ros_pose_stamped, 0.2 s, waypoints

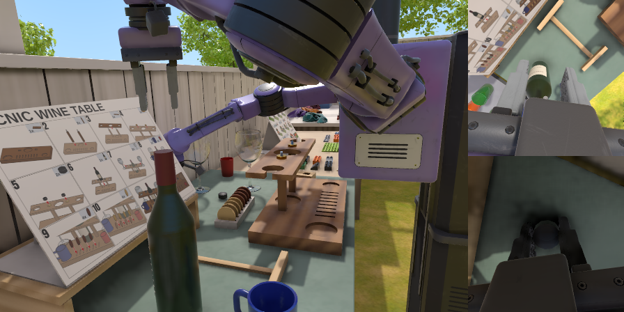R 640 -11 774, 15 9 -99, 52 -86 0, 31. L 431 298 1125, 11 -18 -98, -87 -50 0, 42. Base. Camera 113 773 1153, 35 -91 -24, -94 -34 -5
right_pose: {position: {x: 0.6404, y: -0.0113, z: 0.7742}, orientation: {x: -0.960, y: -0.267, z: -0.083, w: 0.024}}
right_gripper: {position: 0.0307}
left_pose: {position: {x: 0.4309, y: 0.2977, z: 1.1253}, orientation: {x: 0.861, y: -0.498, z: 0.094, w: 0.053}}
left_gripper: {position: 0.0421}
base: {forward: 0.0000, left: 0.0000, turn_left: 0.000}

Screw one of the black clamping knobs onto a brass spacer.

right_pose: {position: {x: 0.6375, y: -0.0118, z: 0.7881}, orientation: {x: -0.960, y: -0.267, z: -0.083, w: 0.025}}
right_gripper: {position: 0.0207}
left_pose: {position: {x: 0.4310, y: 0.2974, z: 1.1254}, orientation: {x: 0.861, y: -0.498, z: 0.094, w: 0.053}}
base: {forward: -0.0001, left: 0.0000, turn_left: 0.000}
